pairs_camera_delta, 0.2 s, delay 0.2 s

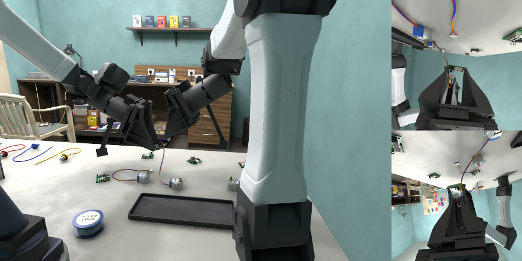R -67 10 609, -83 46 32, -20 28 -94, 14. L -114 39 631, 88 48 1, 16 -32 93, 34. Camera 1092, 2 -96 -29

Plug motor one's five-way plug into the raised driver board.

R: position x=-26 y=+9 z=+9 rotation rx=-0.6 ry=-2.1 rz=-0.3 grip=-3 | L: position x=+0 y=+0 z=+0 grip=-10
